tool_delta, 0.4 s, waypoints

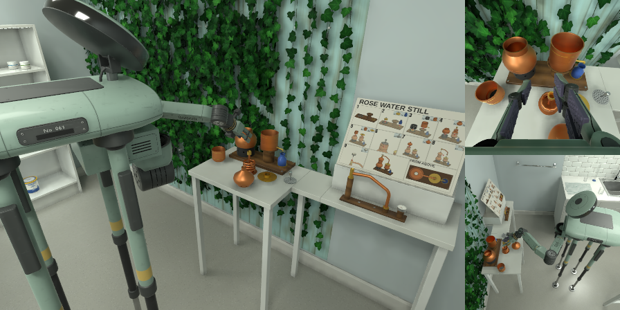R 44 532 1299, 42 65 64, 83 0 -55, 42. Base. Camera 724, -1 44 90, 100 2 0

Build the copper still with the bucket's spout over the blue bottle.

R462522510497501502495 B500500500
